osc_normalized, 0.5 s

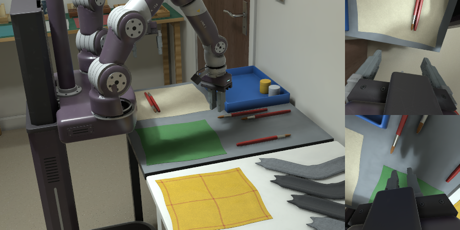R 422 -100 72, 4 4 -100, 57 -82 -1, 23. L 282 337 144, 0 -26 -97, -100 0 0, 94. Base. Camera -84 -1514 766, 22 87 -43, 96 -26 -5

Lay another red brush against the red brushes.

[0.335, -0.541, 0.005, 0.002, -0.007, -0.489, 0.46, 0.002, -0.002, 0.000, 0.000, 0.000, 0.000, -1.00, 0.000, 0.000, 0.000]
